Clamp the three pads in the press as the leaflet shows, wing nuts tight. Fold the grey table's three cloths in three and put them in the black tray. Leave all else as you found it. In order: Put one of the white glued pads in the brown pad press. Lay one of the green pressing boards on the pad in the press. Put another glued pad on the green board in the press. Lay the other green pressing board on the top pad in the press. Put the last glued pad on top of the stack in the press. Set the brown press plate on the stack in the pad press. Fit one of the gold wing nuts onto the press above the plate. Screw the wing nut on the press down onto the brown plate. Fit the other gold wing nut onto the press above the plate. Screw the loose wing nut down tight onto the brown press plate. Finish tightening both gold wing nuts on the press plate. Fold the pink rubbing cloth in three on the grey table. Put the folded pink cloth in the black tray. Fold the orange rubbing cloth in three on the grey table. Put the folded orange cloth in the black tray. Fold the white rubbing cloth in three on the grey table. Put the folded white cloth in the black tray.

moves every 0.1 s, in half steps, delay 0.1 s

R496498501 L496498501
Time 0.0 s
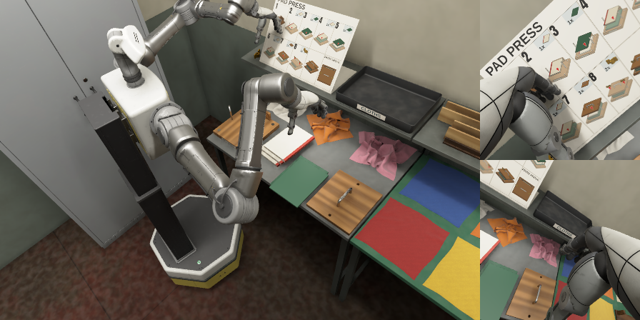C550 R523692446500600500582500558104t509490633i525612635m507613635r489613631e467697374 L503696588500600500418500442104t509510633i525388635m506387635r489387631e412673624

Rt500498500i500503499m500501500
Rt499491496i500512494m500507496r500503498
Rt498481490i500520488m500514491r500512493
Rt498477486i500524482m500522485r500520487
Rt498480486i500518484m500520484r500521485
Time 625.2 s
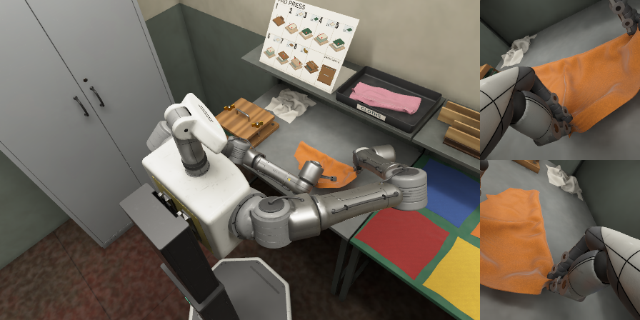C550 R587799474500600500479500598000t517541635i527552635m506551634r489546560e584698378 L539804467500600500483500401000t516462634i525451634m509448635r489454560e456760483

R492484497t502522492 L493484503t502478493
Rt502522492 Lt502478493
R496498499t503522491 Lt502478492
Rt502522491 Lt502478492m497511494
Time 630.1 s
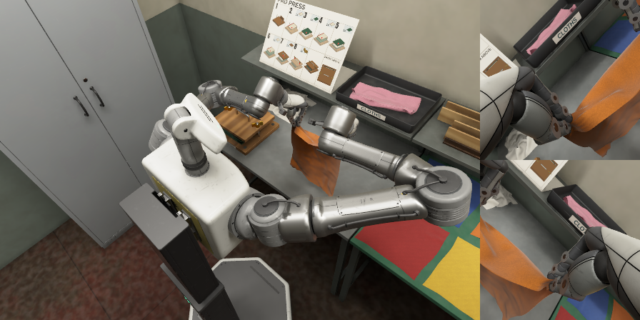C550 R557725450500600500553500585000t517541635i527553635m506551634r489546560e585664348 L523731485500600500412500453000t516462635i526451634m508448635r489454560e438718525

Rt503523491 Lt502478492
Rt503523491 Lt502478492
Rt503523491 Lt502478492
Rt503523491 Lt502478492
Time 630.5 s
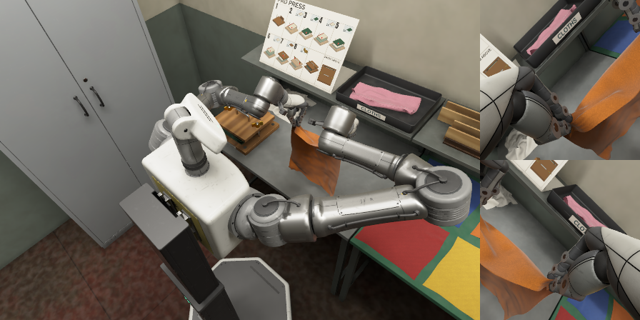C550 R557725450499600500553500585000t517541635i527553635m506551634r489546560e585664348 L523731485500600500412500453000t516462635i526451634m508448635r489454560e438718525

Rt503523491 Lt502478492
Rt503523491 Lt502478492
Rt503523491 Lt502478492
Rt503523491 Lt502478492
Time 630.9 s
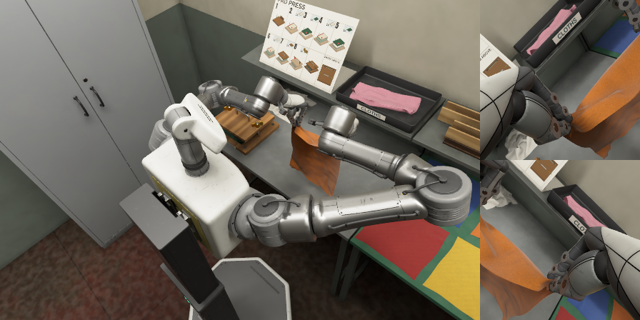C550 R557725450499600500553500585000t517541635i527553635m506551634r489546560e585664348 L523731485500600500412500453000t516462635i526451634m508448635r489454560e438718525

Rt503523491 Lt502478492
Rt503523491 Lt502478492
Rt503523491 Lt502478492
Rt503523491 Lt502478492
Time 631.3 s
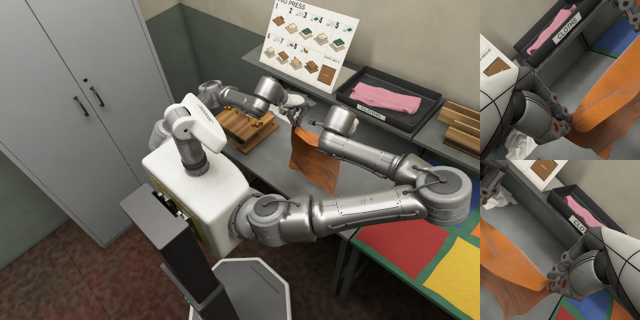C550 R557725450499600500553500585000t517541635i527553635m506551634r489546560e585664348 L523731485500600500412500453000t516462635i526451634m508448635r489454560e438718525

R497502495t503523491 L496504497t502478492
R493510493t503523491 L491514492t502478492
R490520488t503523491 L489524490t502478492
R490528486t503523491 L490532488t502478492
R494538489t503523491 L491540490t502478492
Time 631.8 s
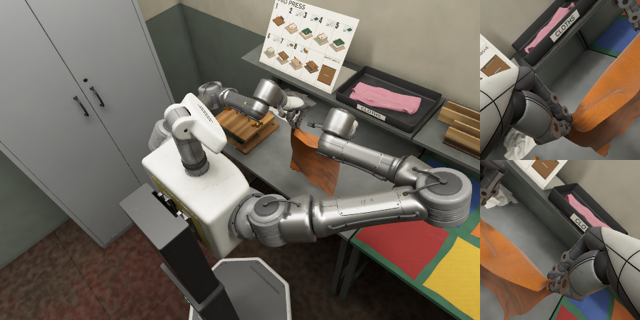C550 R556728448500600500553500585000t517541635i527553635m506551634r489546560e586666347 L522735484500600500412500453000t516462635i526451634m508448635r489454560e437721524

R497544493t503523491 L495548493t502478492
R504550501t503523491 L502552500t502478492
R512552510t503523491 L511552508t502478492
R519552517t503523491 L516552515t502478492
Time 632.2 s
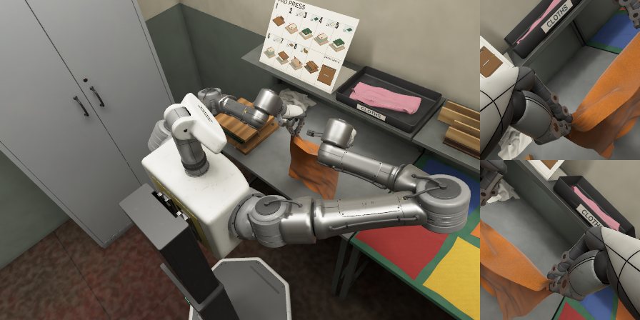C550 R557738447499600500553501585000t517541635i527553635m506551634r489546560e587674349 L522745483499600500412499453000t516462635i526451634m508448635r489454560e434728522

R523550520t503523491e505532517 L521552520t502478492
R525548522t503523491e503530521 L523550522t502478492
R524546524t503523491e503534521 L523546522t502478492
R524546524t503523491e503534521 L520544524t502478492
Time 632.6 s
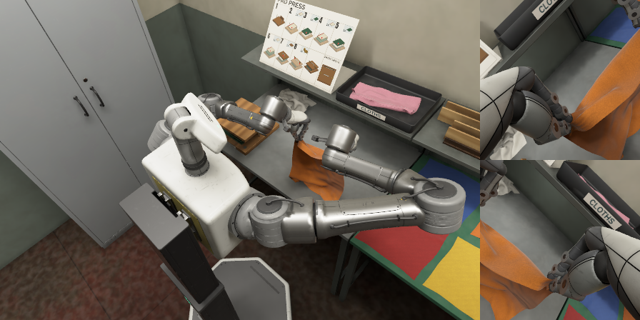C550 R562749452499600499553501585000t517541635i527553635m506551634r489546560e588680352 L527756488499600500412499453000t516462635i526451634m508448635r489454560e432732521

R526542525t503523491 L524542524t502478492
R526542527t503523491 L524542526t502478492
R528542529t503523491 L526542527t502478492
R530540529t503523491 L528540529t502478492
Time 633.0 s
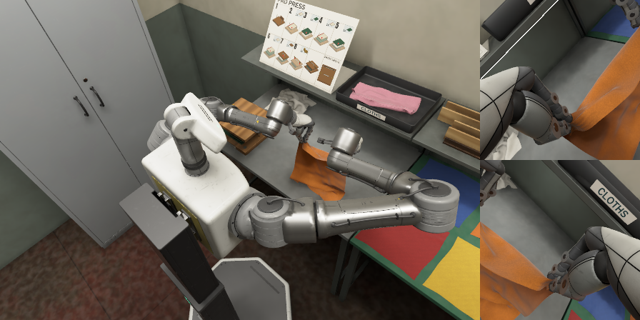C550 R568758458499600499553501585000t517541635i527553635m506551634r489546560e588686356 L532765493499600500412499453000t516462635i526451634m508448635r489454560e432735519

R530538529t503523491 L530538529t502478492
R530540529t503523491 L528538529t502478492e509506495
R530540527t503523491 L528540527t502478492
R528540527t503523491 L528540529t502478492
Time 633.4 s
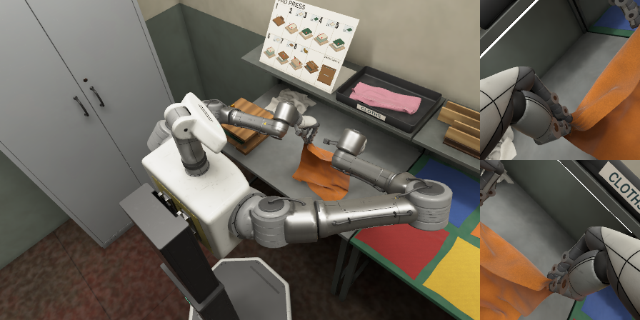C550 R575767464499600499553501585000t517541635i527553635m506551634r489546560e588692361 L538774499499600500412499453000t516462635i526451634m508448635r489454560e433737518

R528538527t503523491e496526526 L528538529t502478492
R526538527t503523491e495524530 L528538527t502478492
R526536527t503523491e495522532 L526536525t502478492
R522534524t503523491e494530525 L524534524t502478492
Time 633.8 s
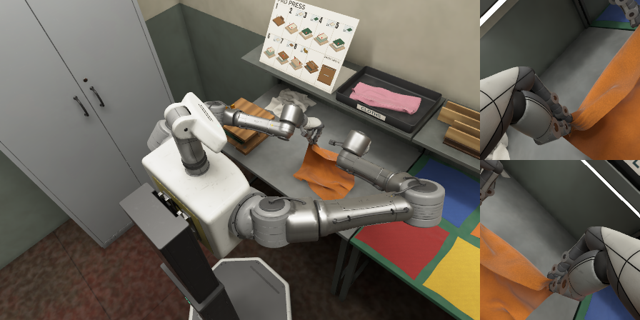C550 R581776470499600499553501585000t517541635i527553635m506551634r489546560e587697366 L545783505499600500412499453000t516462635i526451634m508448635r489454560e436739516

R521528522t503523491e494524525 L522528524t502478492
R517526517t503523491 L521526522t502478492
R517524517t503523491 L517524517t502478492
R514520514t503523491 L516520515t502478492
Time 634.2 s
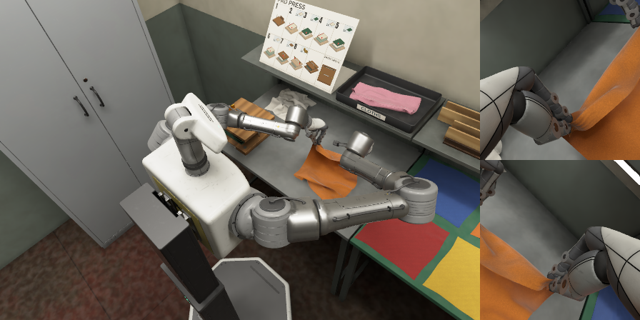C550 R585782475499600499553501585000t517541635i527553635m506551634r489546560e586701370 L550789510499600500412499453000t516462635i526451634m508448635r489454560e439740514

R512516512t503523491 L512516512t502478492
R507512507t503523491 L509512510t502478492
Rt503523491 Lt502478492
R498498500t503523491 Lt502478492
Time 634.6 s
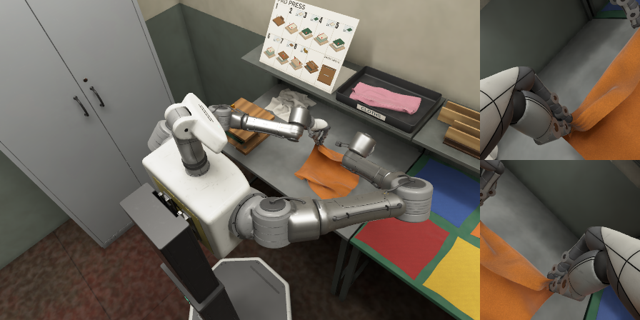C550 R588785477499600500553501585000t517541635i527553635m506551634r489546560e585703372 L552793513499600500412499453000t516462635i526451634m508448635r489454560e441741513

R498496500500500498500t503523491 Lt502478492
Rt503523491 Lt502478492
Rt503523491 Lt502478492
Rt503523491 Lt502478492
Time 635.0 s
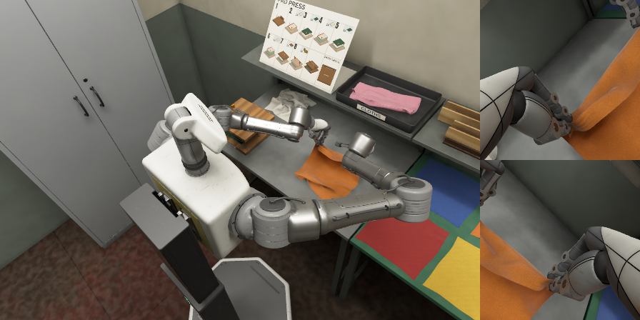C550 R588786477500600500553500585000t517541635i527553635m506551634r489546560e585704372 L552793513500600500412500453000t516462635i526451634m508449635r489454560e441741513

R498500498t503523491 Lt502478492
R496508497t503523491 L498506500t502478492
R495518495t503523491 L496514499t502478492
R491526492t503523491 L496522497t502478492
R489530492t503523491 L496524497t502478492
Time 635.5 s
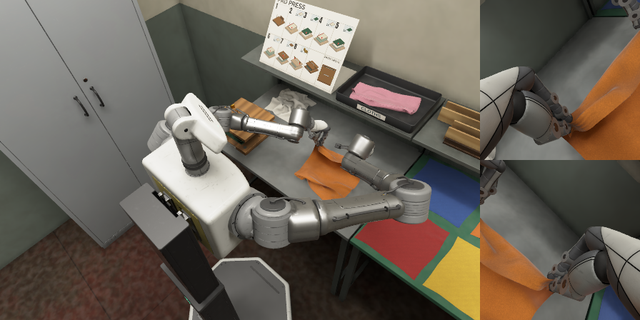C550 R587789477500600500553500585000t517541635i527553635m506551634r489546560e585706372 L552795513500600500412500453000t516462635i526451634m508449635r489454560e441742512

R486534487t503523491 L495526495t502478492
R482536485t503523491 L493524495t502478492
R477532480t503523491 L489522492t502478492
R473528477t503523491e495522491 L488518490t502478492
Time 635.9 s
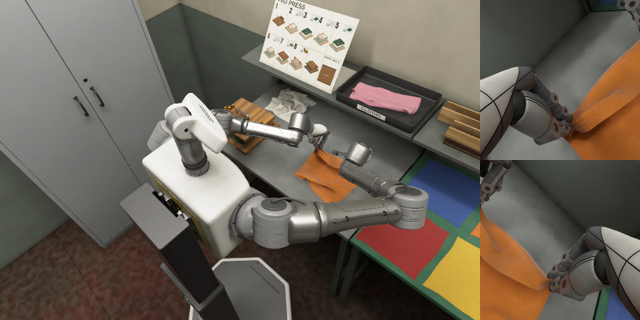C550 R584796474500600500553500585000t517541635i527553635m506551634r489546560e584712370 L551801512500600500412500453000t516462635i526451634m508449635r489454560e440745510

R474528473t503523491e496520489 L484516485t502478492
R474528475t503523491e496522489 L482514485t502478492
R474528475t503523491 L482516485t502478492
R477526480t503523491 L484518485t502478492
